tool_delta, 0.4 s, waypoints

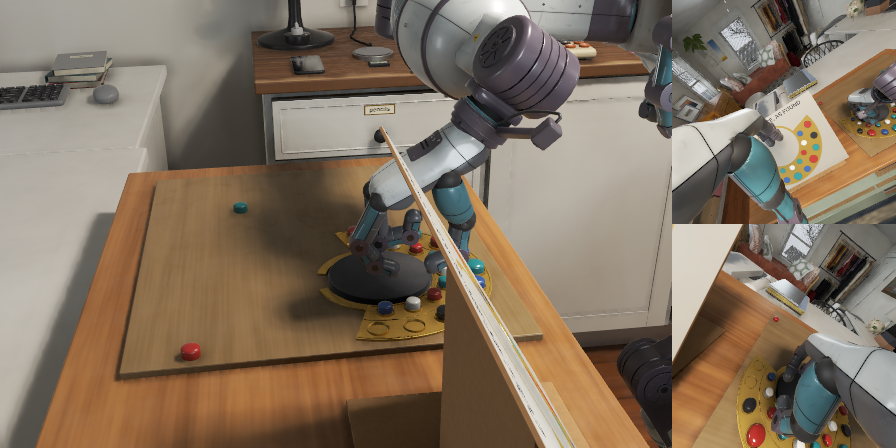R 73 431 788, -1 100 0, -100 -1 -4, 14, tips 24 34 133, 28 80 136, 9 55 84. L 284 157 524, 0 100 0, 99 0 13, 119, tips 21 14 152, 30 -130 154, 6 -130 154. Base. Camera 479, -1 43 90, 100 2 0

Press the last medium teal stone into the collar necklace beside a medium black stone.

R376595500501500504505t500497500i498505499m500499509 L500500500500500500500 B500500500
